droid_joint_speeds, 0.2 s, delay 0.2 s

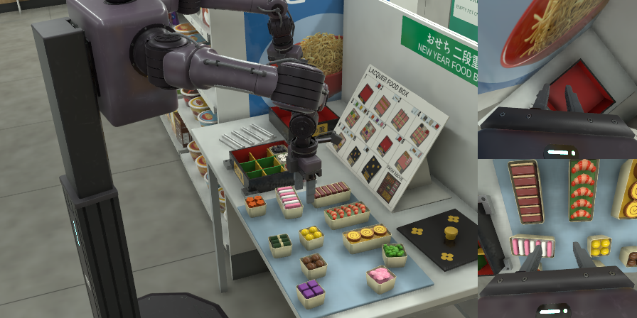R joints 87 60 -116 112 -64 -11 -32, 391 -270 96, 0 0 -100, -15 -99 0, 61. L joints 87 23 -102 45 -68 -9 -32, 697 279 175, 26 19 -95, 57 -82 -1, 30. Torso joints 784. Base. Camera -360 -1399 980, 39 78 -50, 88 -48 -6

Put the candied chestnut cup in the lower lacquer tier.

[0.00, 0.69, -0.05, 0.04, 0.08, 0.00, -0.71, 0.42, 0.00, -0.01, 0.00, -0.01, 0.00, 0.00, -0.01, 0.73, 0.000, 0.000, 0.000, 0.00]
